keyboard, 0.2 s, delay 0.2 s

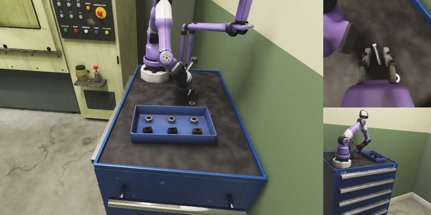R 141 407 715, 39 72 58, 83 0 -56, 32. Camera 1386, 2 58 82, 100 -4 0

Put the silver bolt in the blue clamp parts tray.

> x32
